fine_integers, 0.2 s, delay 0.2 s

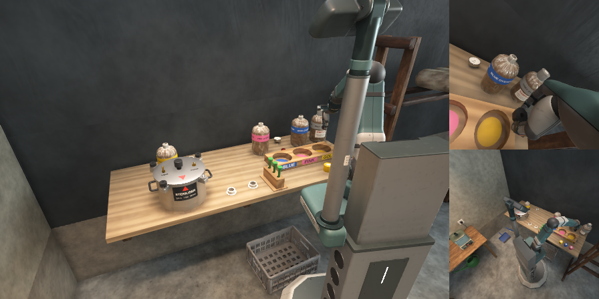R 623 -118 188, 0 0 -100, 97 -23 0, 15, tips 15 26 124, 15 66 125, 6 45 63. Base. Camera -665 557 762, 88 -6 -46, -9 -99 -4
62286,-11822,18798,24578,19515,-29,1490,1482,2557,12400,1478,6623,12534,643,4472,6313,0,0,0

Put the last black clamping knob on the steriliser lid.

57314,-2596,20514,23104,21284,-73,20,1614,3811,12114,1643,5399,12225,642,4478,6311,0,0,-3
